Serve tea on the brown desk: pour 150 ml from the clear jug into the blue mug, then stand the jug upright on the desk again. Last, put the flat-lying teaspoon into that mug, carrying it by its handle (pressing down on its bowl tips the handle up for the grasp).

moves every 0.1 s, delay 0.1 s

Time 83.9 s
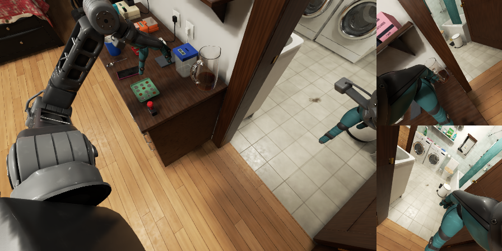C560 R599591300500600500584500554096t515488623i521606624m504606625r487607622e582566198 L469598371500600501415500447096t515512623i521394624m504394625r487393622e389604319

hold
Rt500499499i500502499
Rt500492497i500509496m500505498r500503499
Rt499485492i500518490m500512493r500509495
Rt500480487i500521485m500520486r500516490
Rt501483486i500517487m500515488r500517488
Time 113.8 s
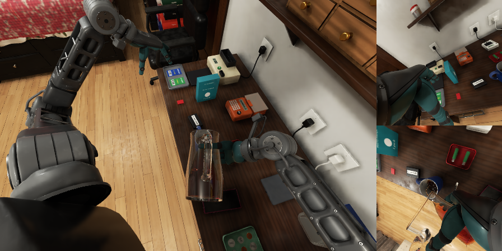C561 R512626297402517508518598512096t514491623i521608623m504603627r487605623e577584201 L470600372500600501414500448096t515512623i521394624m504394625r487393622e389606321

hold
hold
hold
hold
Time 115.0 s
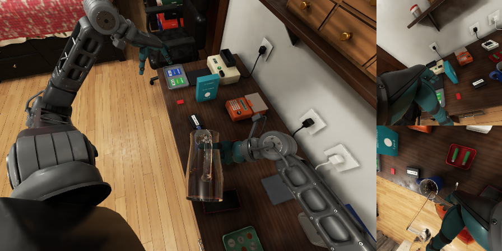C561 R512626297402517508518598512096t514491623i521608623m503603627r487605623e577584201 L470600372500600501414500448096t515512623i521394624m504394625r487393622e389606321

hold
hold
hold
hold
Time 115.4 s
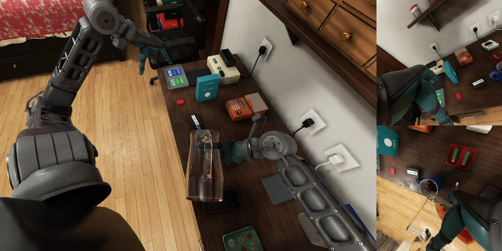C561 R512626297402517508518598512096t514491623i521608623m503603627r487605623e577584201 L470600372500600501414500448096t515512623i521394624m504394625r487393622e389606321

hold
hold
hold
hold
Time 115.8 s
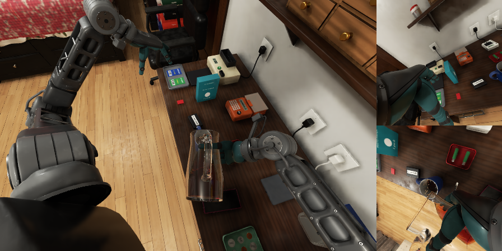C561 R512626297402517508518598512096t514491623i521608623m503603627r487605623e577584201 L470600372500600501414500448096t515512623i521394624m504394625r487393622e389606321

hold
hold
hold
hold
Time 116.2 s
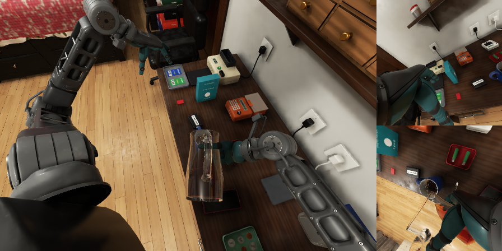C561 R512626297402517508518598512096t514491623i521608623m503603627r487605623e577584201 L470600372500600501414500448096t515512623i521394624m504394625r487393622e389606321

Rt506525503i499482505
hold
hold
hold
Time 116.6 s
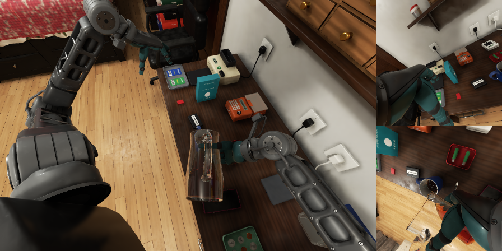C561 R512626297402517508518598512096t515491623i521608623m503603627r487605623e577584201 L470600372500600501414500448096t515512623i521394624m504394625r487393622e389606321

hold
hold
hold
hold
